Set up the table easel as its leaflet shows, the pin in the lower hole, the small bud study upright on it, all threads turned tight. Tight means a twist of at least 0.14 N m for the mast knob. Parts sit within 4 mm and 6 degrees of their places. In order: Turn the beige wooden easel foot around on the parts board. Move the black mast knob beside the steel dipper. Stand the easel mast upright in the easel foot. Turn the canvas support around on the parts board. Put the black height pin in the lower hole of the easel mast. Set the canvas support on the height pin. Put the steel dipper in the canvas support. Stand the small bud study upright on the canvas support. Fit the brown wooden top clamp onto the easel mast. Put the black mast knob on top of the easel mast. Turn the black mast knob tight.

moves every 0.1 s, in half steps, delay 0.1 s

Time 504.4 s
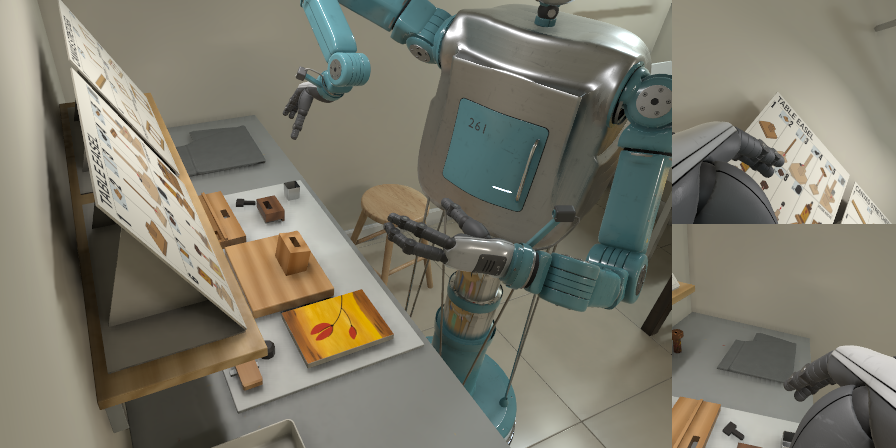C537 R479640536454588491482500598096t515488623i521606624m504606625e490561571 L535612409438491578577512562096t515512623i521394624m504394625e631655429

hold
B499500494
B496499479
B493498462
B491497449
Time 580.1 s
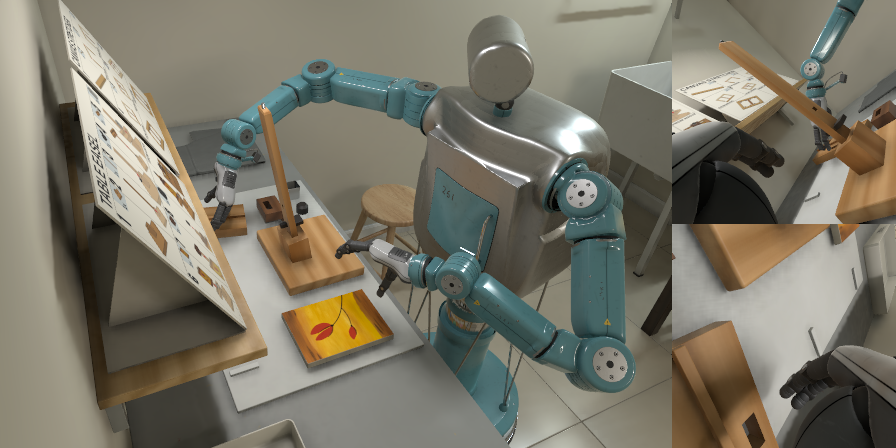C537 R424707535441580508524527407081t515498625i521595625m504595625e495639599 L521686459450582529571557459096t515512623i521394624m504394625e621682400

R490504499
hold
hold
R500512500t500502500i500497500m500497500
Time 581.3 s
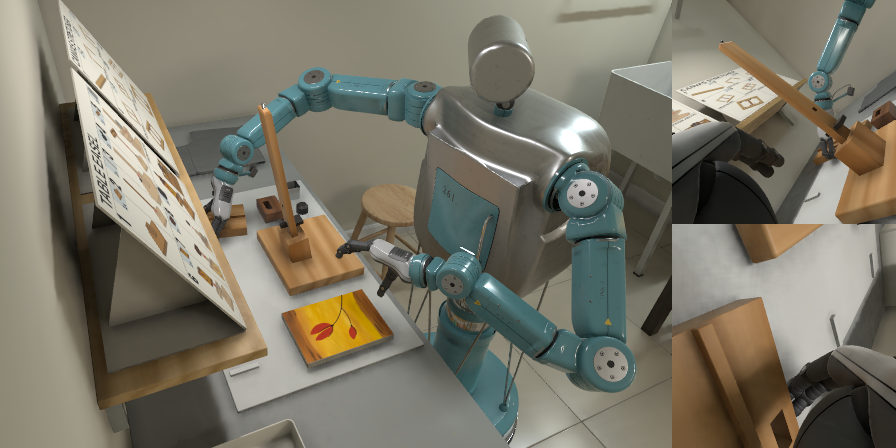C537 R422717534439579508522527406063t515506625i520585625m504584625e493644595 L521686459450582529571557459096t515512623i521394624m504394625e621682400

Rt500504500i501495500m500495500
Rt501504500i501500500m500495500
Rt501504500m499500500
Rt501505500m500501500
hold
Rt501505500
Rt501505500
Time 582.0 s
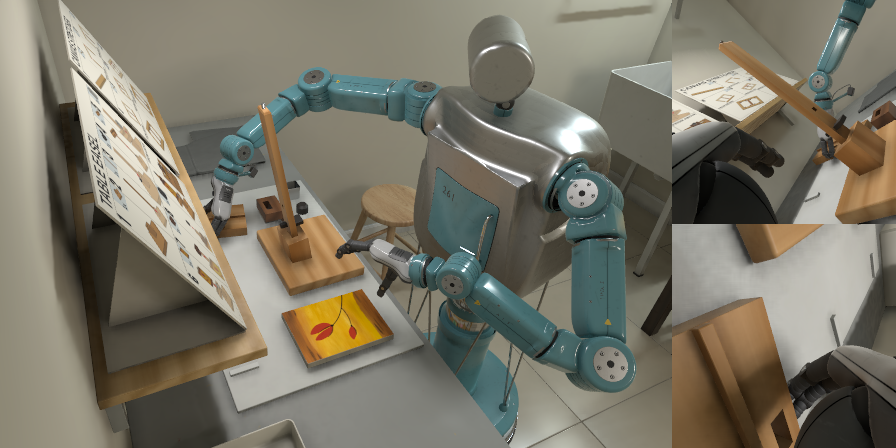C537 R422717534439579509522527406058t513510624i521584625m504582626e493644595 L521686459450582529571557459096t515512623i521394624m504394625e621682400

Rt501505500
hold
Rt502505500
hold
Rt502515499i500490500m500495499
Rt503531495i500480498m500489498
Rt505543488i500471495m500485496
hold
Rt506543487i500471494m500484496
R500506502
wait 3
R500492502
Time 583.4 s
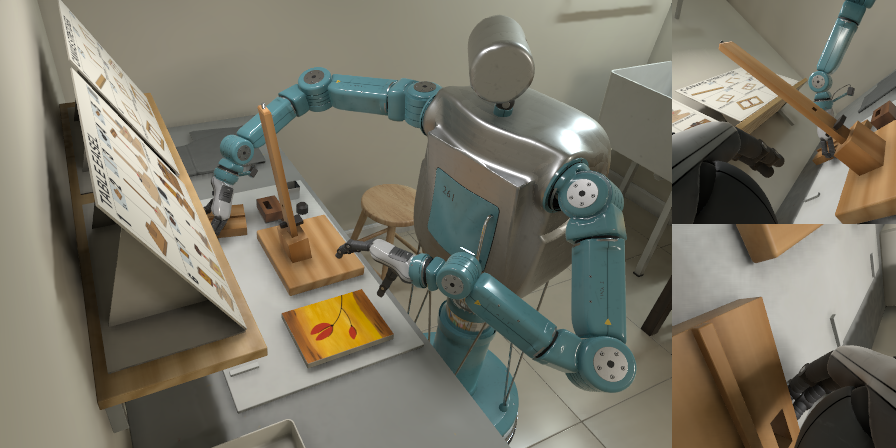C537 R422717534439579509522527406053t513513624i521582625m504580625e493644595 L521686459450582529571557459096t515512623i521394624m504394625e621682400

R502476502
R506448505
R514426505500504502500
R519414508502516502500e514462527
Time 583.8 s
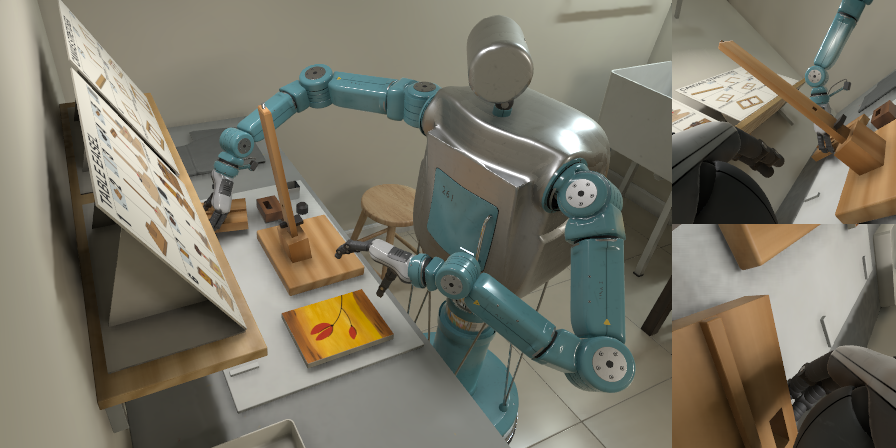C537 R423710535439579509522527406053t516513625i522582625m504579625e494642597 L521686459450582529571557459096t515512623i521394624m504394625e621682400

R523416508502528500500
R523428508500536500500
R523444508500538500500t501542487
R520452506500540500500
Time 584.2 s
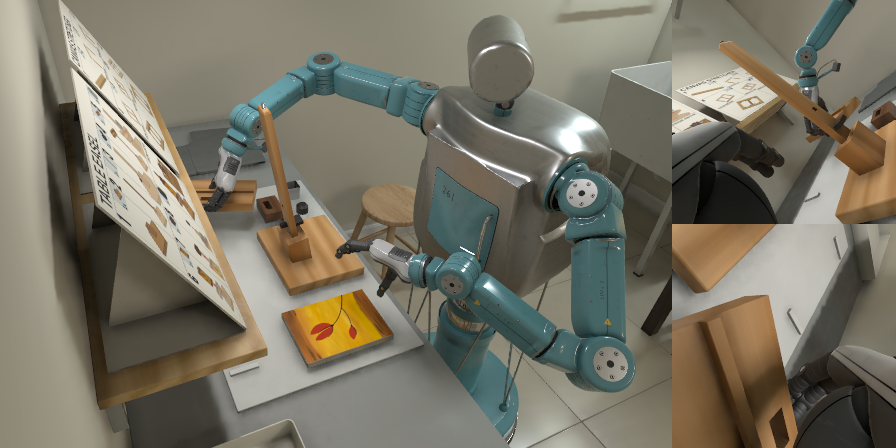C537 R428694538442579522502528404053t516513625i522582625m504579625e498635603 L521686459450582529571557459096t515512623i521394624m504394625e621682400

R520456506500540500500
R522460506500540498500
R521464508500538498500
R520468506500538500500
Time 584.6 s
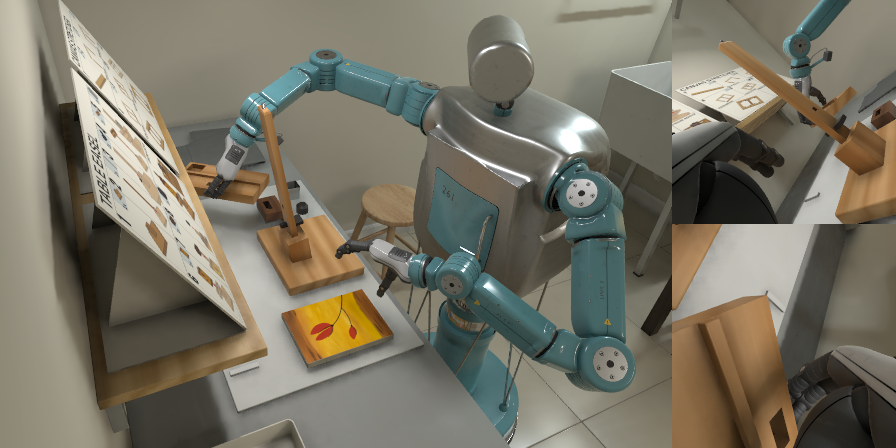C537 R432686540451579537474528407053t515513625i522582625m504579625e499633604 L521686459450582529571557459096t515512623i521394624m504394625e621682400

R520474506500538500500
R519480508500540500500
R519482508500540500500e491484485
R519486508502538500500
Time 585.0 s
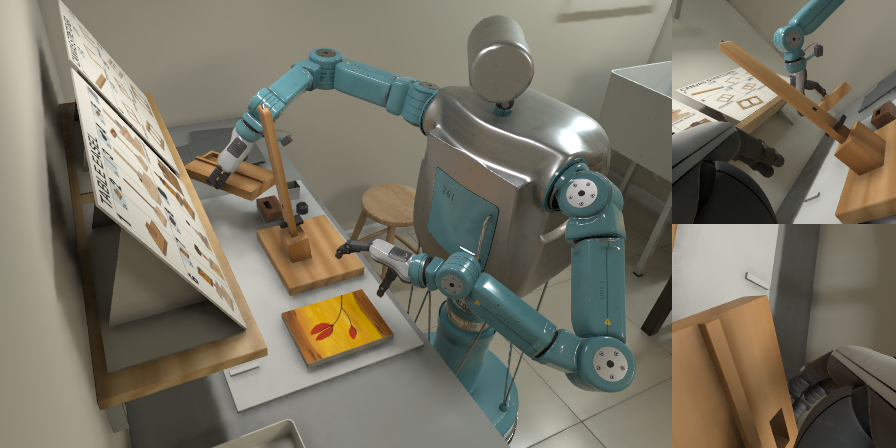C537 R437681542463579549449527419053t515513624i522582625m504579625e498632603 L521686459450582529571557459096t515512623i521394624m504394625e621682400

R519490508502538498500
R519496510500538498500t501542487m502485496
R519498508500538500500
R519502510500538500500
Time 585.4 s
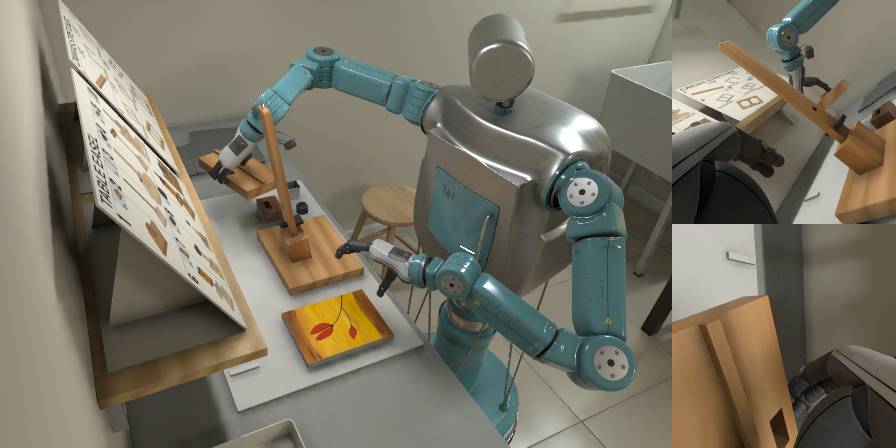C537 R441680545479579557428527436053t515513624i522582626m505580625e496629600 L521687459450582529571557459096t515512623i521394624m504394625e621682400

R519506508502538500500
R515506507502532498500
R512504505500522498500
R506500503500512500500
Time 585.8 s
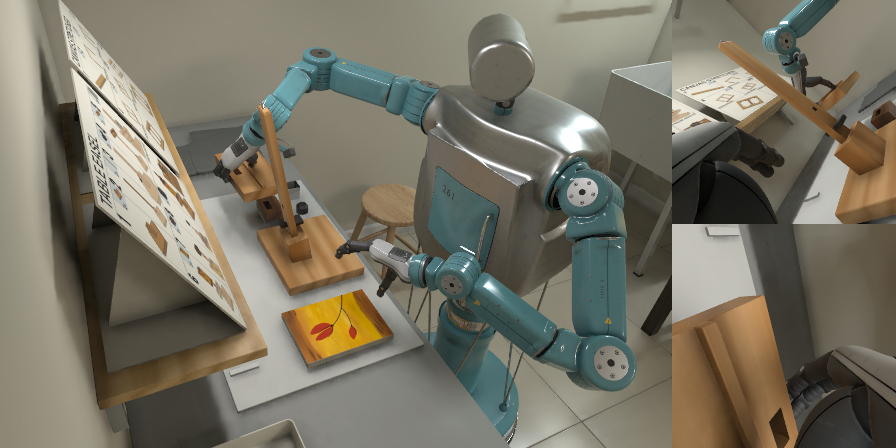C537 R445681547494579561414528456053t514513624i523582626m505580625e494630596 L521686459450582529571557459096t515512623i521394624m504394625e621682400

hold
hold
hold
R500494500 L500496500
R502486500e502494500 L502488500e500492502
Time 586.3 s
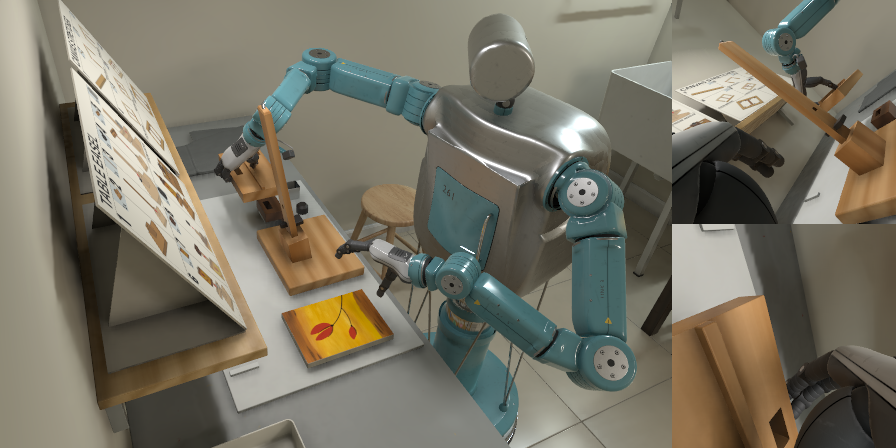C537 R446681547496579561413527459053t514513624i523582626m505580625e494630596 L521686459450582529571557459096t515512623i521394624m504394625e621681400

R502476500e502490500 L502480500e502482504
R502470500e504484498 L502472500e504470504
R502464500e504478498 L500466500e504462504
R500458500e504472498 L500460500e504454504
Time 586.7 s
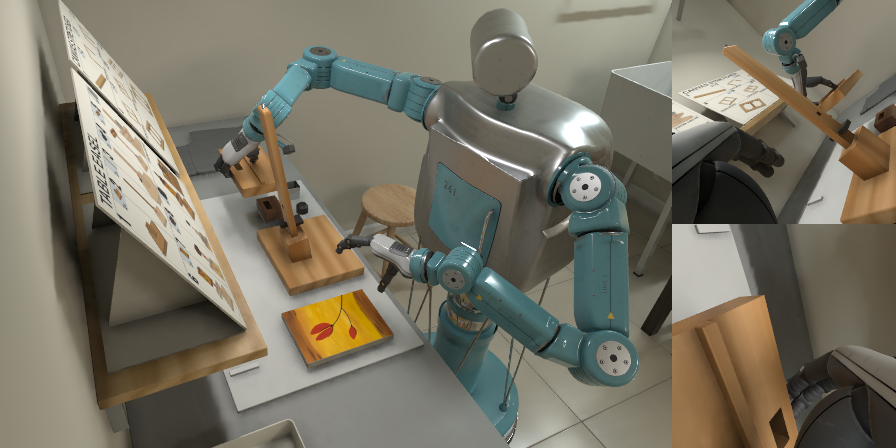C537 R446677547496579561413527459053t514513624i523582626m505580625e494628596 L521682459450582529571557459096t515512623i521394624m504394625e621678400

R500450500e506468497 L502454500e504450504
R500444498e504464496 L502446500e502448502
R500448498e504464496 L500450500e502450502
R500452498e506464499 L500454500e502452502
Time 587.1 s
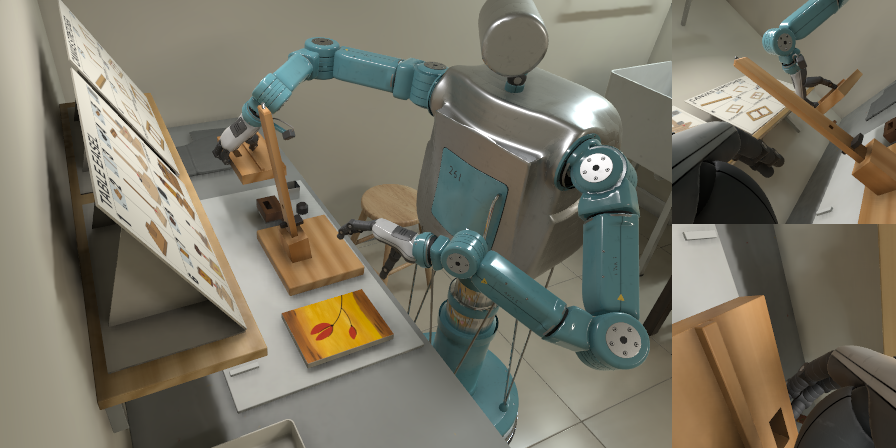C537 R446667547496579561413527459053t514513624i523582626m505580625e495621595 L521672459450582529571557459096t515512623i521394624m504394625e622668401

R502456500e506464499 L500458500500500502500e504454504
R502454500e504464498 L500458500e504454504
R500456498e504464496 L500458500e504454504
R500454498e504462496 L500456498e502454504
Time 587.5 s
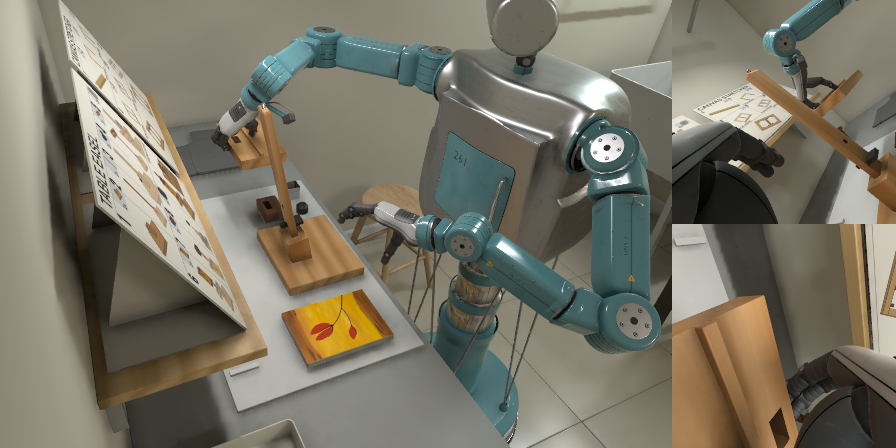C537 R446657547496579561413527459053t514513624i523582626m505580625e496613595 L521663460450582529570558459096t515512623i521394624m504394625e622657402

R500456500e504462498 L502458500e504454504
R500456500t503542487i497471493m500485497e504462498 L502458500e504454504
R500458500e504462496 L500460500e502454504
R500458498e504464496 L500460500e502456504
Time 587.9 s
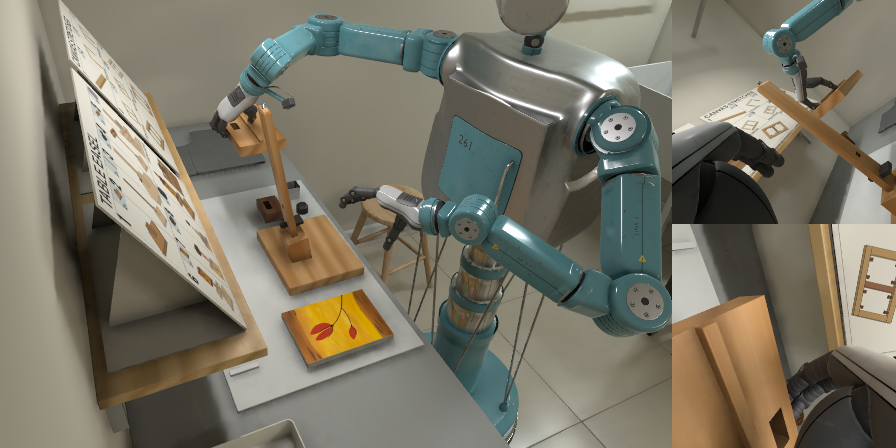C537 R446648547496579561413527459053t514513624i522582625m505580625e497606594 L521653460450582529570558459096t515512623i521394624m504394625e623648402

R502456498e504464496 L500458500e502454502
R502454500e504464498 L500458500e502454502
R500456500e504464498 L500458498e502456502
R500458500e502464496 L502460500e502458504
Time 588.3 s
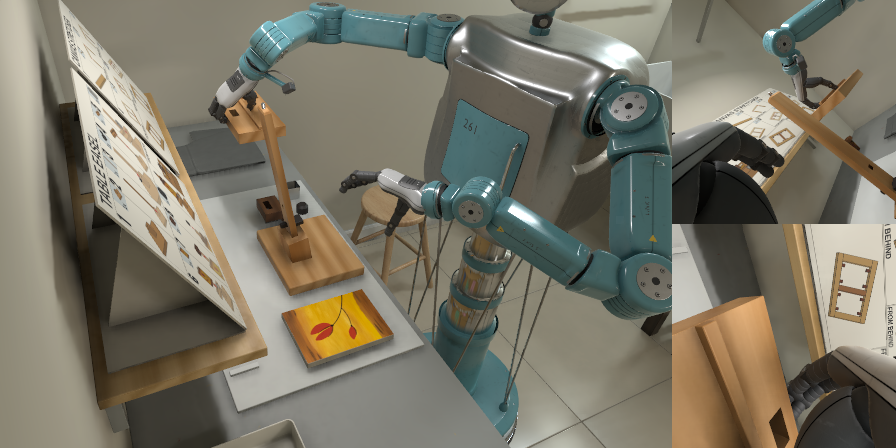C537 R446639547496579561413527459052t514513624i520582625m505580626e498598594 L521645459450582529570558459096t515512623i521394624m504394625e624638403

R500460498e502464496 L500462500e502458504
R500456498e502462496 L500458500e502456504
R500456498e502462496 L502458500e502456502
R500458500e502464498 L502460500e502458502
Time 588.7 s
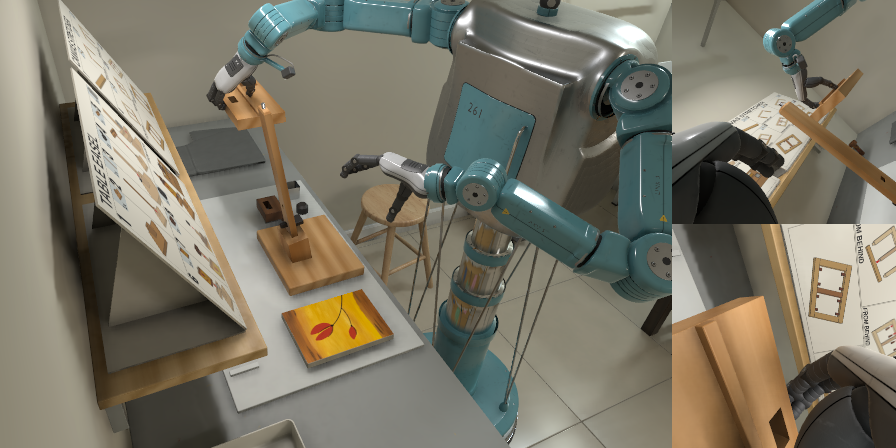C537 R446631547496579561413527459052t514513624i520582625m505580626e499590593 L521636459450582529570558459096t515512623i521394624m504394625e624629404

R500458500e502466498 L500460498e500458502
R500458500e502466496 L500460500e500458502
R502458498e502466496 L500460500e500458502
R502460498e502466496 L500462500e502460504
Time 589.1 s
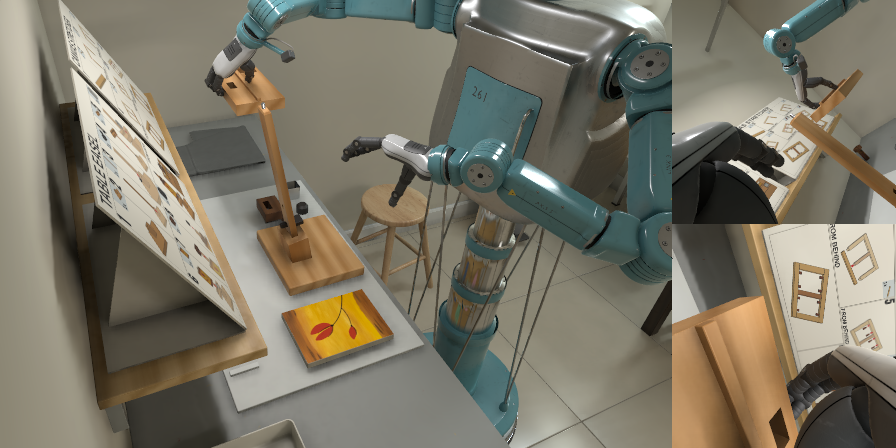C537 R446622547496579561413527459052t514513624i520582625m505580626e499583593 L521627459450582529570558459096t515512623i521394624m504394625e624620404

R500458498e502464496 L500460500500500498500e502458504
R500454500e502462496 L502458500e502456502
R500454500e502462496 L502458500e502456500
R502456500e500464496 L500458498e502458500
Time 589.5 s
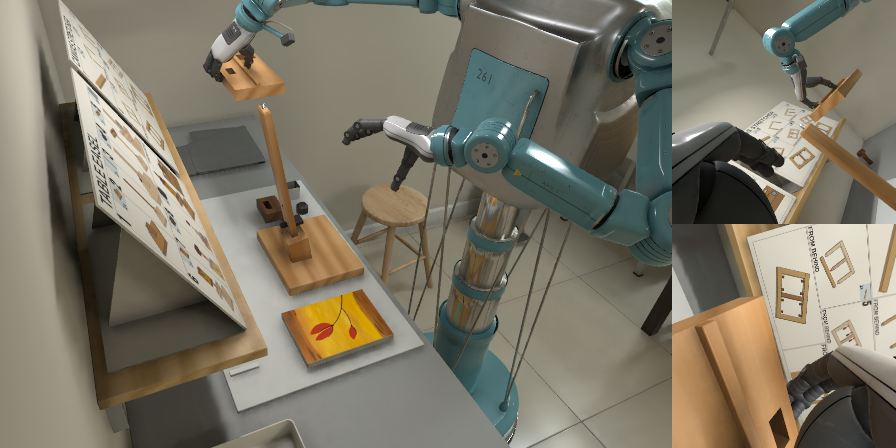C537 R446613547496579561413527459052t514513624i520582625m505580626e500575592 L521619459450582529571557459096t515512623i521394624m504394625e624611405

R500456498e500466496 L500458498e500458502
R500458498e500468496 L500458500e502458502
R500460500e502468496 L500462500e502458502
R500462500e502468496 L500466500e504460502
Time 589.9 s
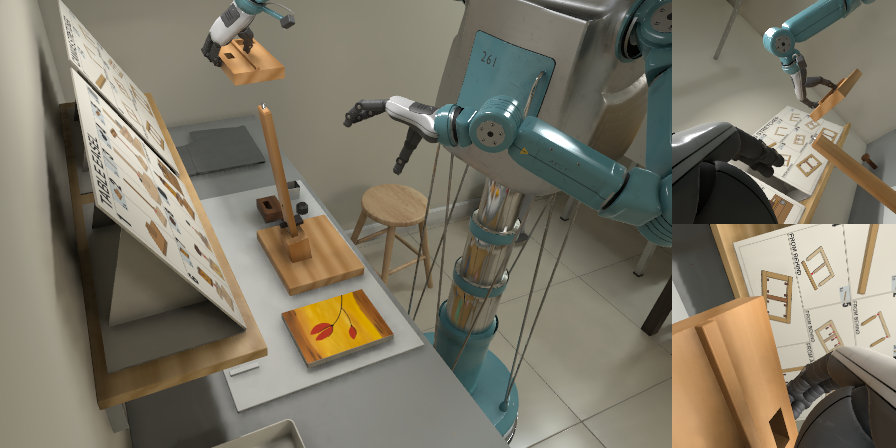C537 R446605547496579561413527459052t514513624i520582625m505580626e500568592 L521610459451582529571557459096t515512623i521394624m504394625e625602405

R502470498e502474496 L502472500e504464502
R502478498e500484496 L502478500e504476502
R500486500e500496496 L500488498e502488502
Rt502541487i501472494e500504496 Le500496500
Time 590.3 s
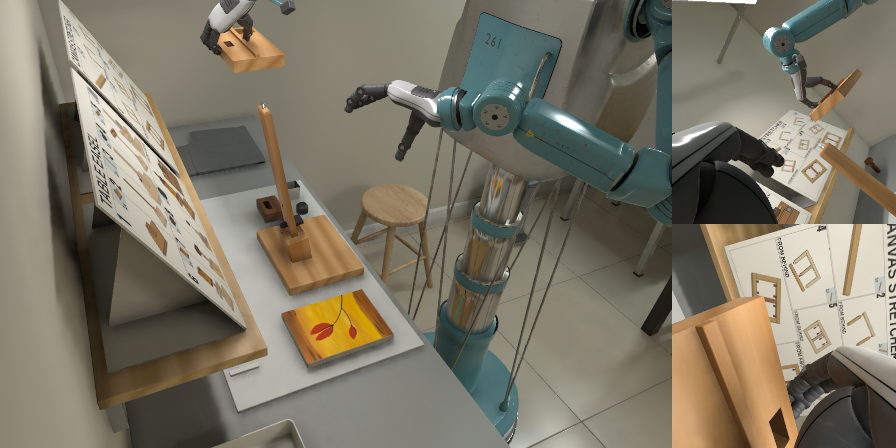C537 R446599547496579561413527459052t514513624i520582625m505580626e501563591 L521604459451582529571557459096t515512623i521394624m504394625e625594406

L500496500
hold
hold
hold
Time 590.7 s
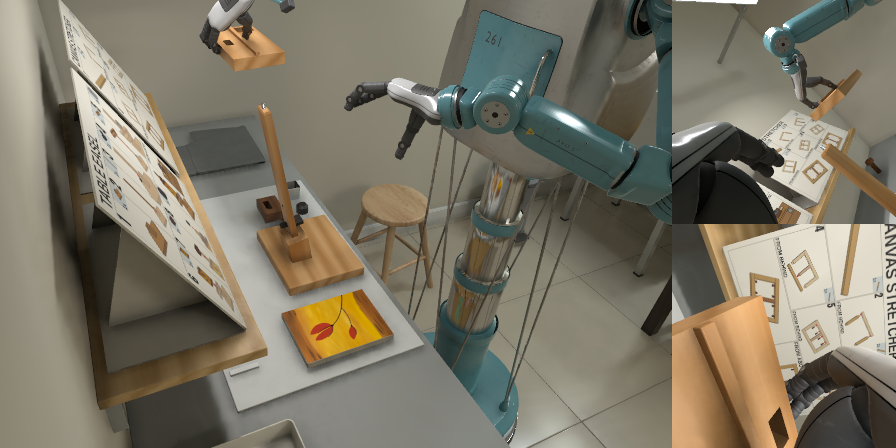C537 R445598547496579561413527459052t514513624i522582625m506580626e501564591 L521603459451582529571557459096t515512623i521394624m504394625e625594406

R513498473502500496500
R525500444505500492500 L500500500
R536502415505500488500
R541502401505500488500
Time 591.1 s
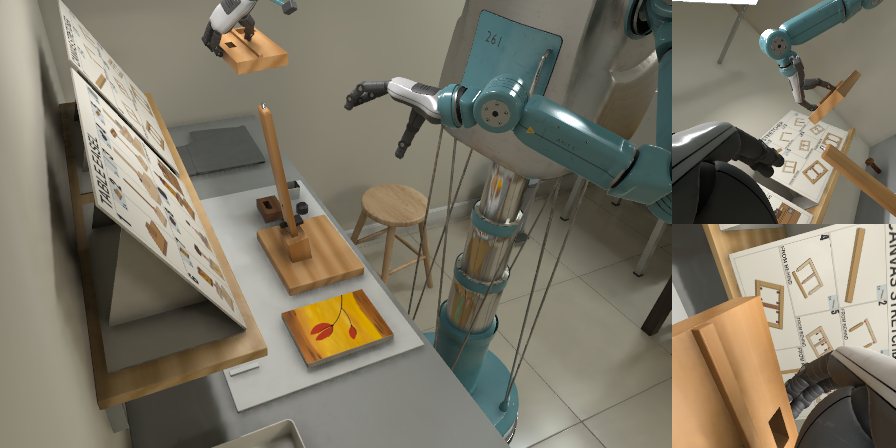C537 R448598542498578562414530459052t514514624i522582625m506580626e500564586 L521603460451582529571557459096t515512623i521394624m504394625e625594406

R544502394505498488500
R546504396507498489500e493488401
R546504398507498487500e498470407
R543504402505500488500e502458408
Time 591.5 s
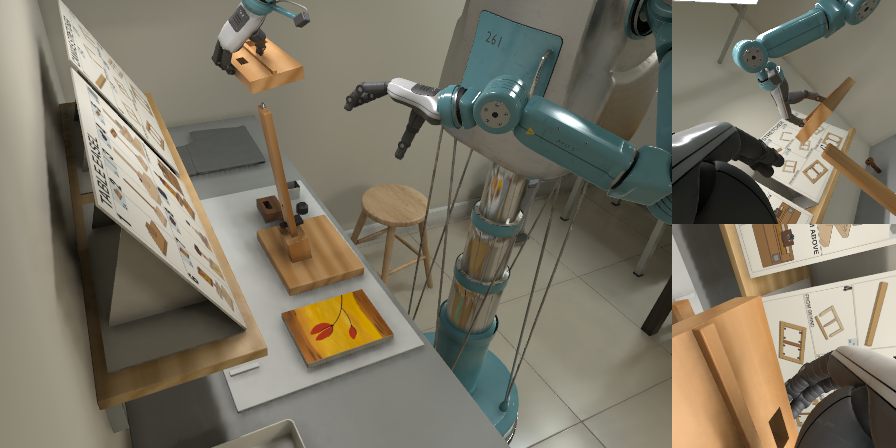C537 R458599521504575566417539460052t514514624i522582625m506580626e498564566 L521603459451582529571557459096t515512623i521394624m504394625e625594406

R536508419503500492500e507468426
R526510440e509488445
R518512459500500498500e510502461
R513510471e509504473
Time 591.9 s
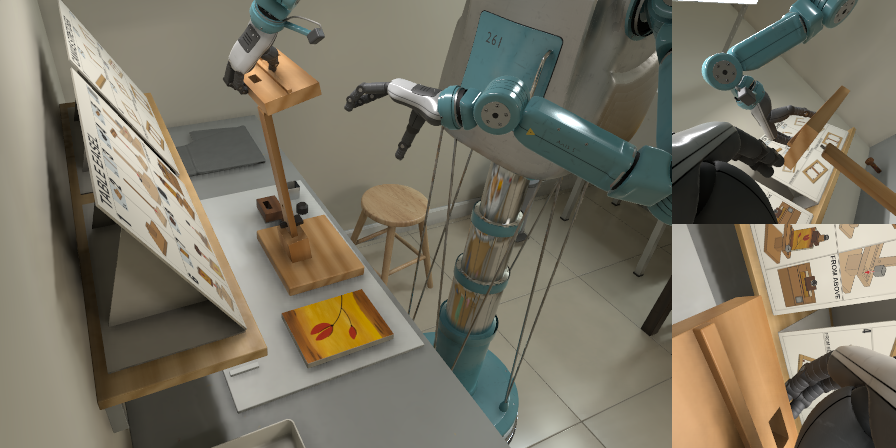C537 R466601503508573568419544461052t514514624i522582625m506580626e499559550 L521603459451582529571557459096t515512623i521394624m504394625e625594406

R508506483e505502486
hold
Rt504541487m499484496
hold
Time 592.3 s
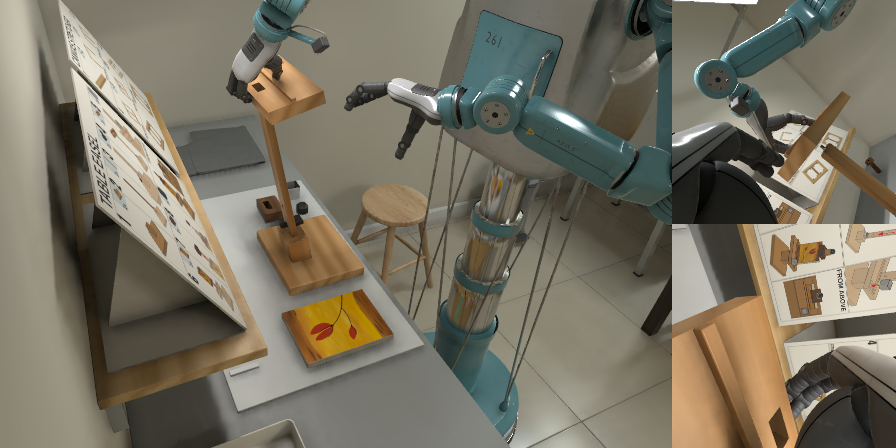C537 R467603499508573568419545461052t514514624i522582625m506580626e500559546 L521603459451582529571557459096t515512623i521394624m504394625e625594406

R502498502
R504506502502500504500
R506516505501500508500
R505522507501500508500
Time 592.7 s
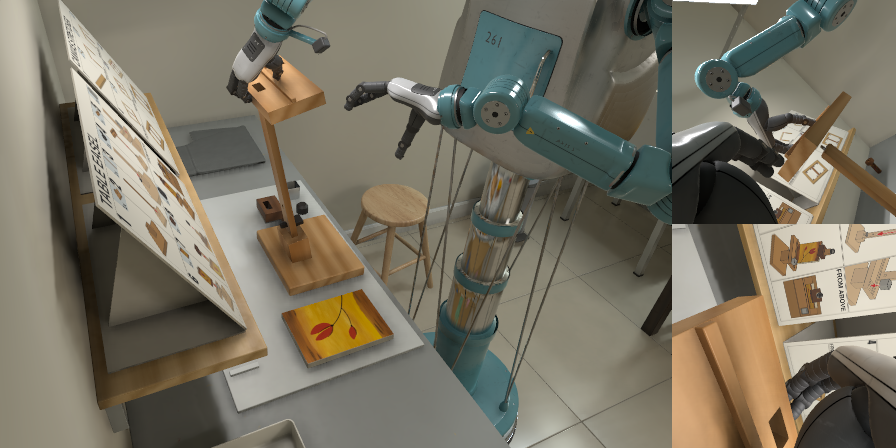C537 R468604500507573568419544461052t514514624i522582625m505580626e500560547 L521603459451582529571557459096t515512623i521394624m504394625e625594406

R504522504501502506500
R504522502
R506522501
R504512502
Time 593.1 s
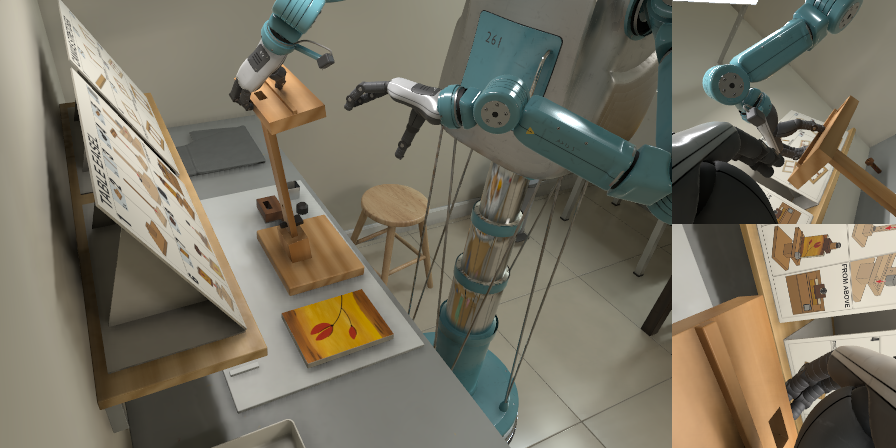C537 R468609501504573568416540462052t514514624i522582625m505580626e500563548 L521603459451582529571557459096t515512623i521394624m504394625e625594406

hold
R500498500500500500500
hold
R502502498
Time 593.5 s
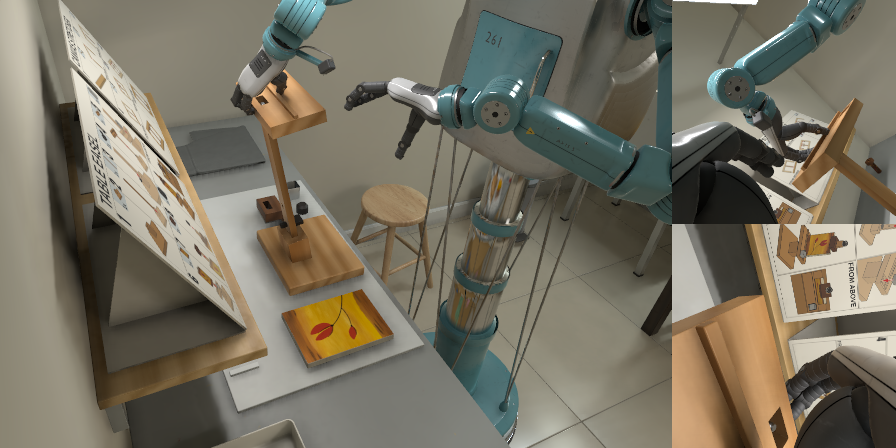C537 R469611501504573568416539462052t514514624i522582625m505580626e500564549 L521603459451582529571557459096t515512623i521394624m504394625e625594406

R506524501
R510554505
R513584507
R517602508
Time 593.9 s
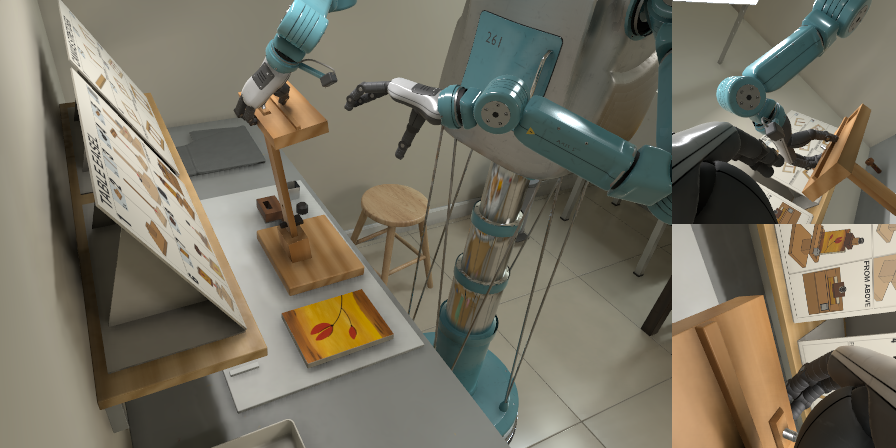C537 R470619502503573568416539462052t514514624i522582625m505580626e500567549 L521603459450582529571557459096t515512623i521394624m504394625e625594406

R519610508e514548503
R519610508e516546499
R519610508e520550496
R519610510e525552492
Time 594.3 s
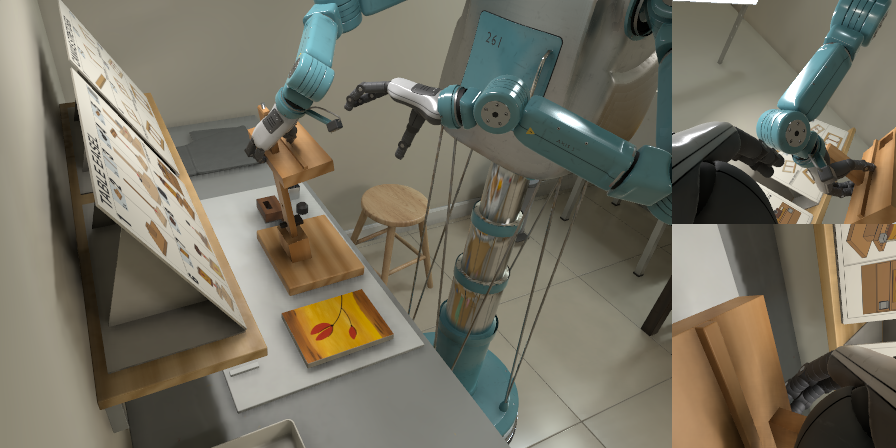C537 R474642503503573569416540462052t514514624i522582625m505580626e503578550 L521603459451582529571557459096t515512623i521394624m504394625e625594406

R519610510e529550489
R519610508e534550485
R519608508e536550479
R517602508e538546475
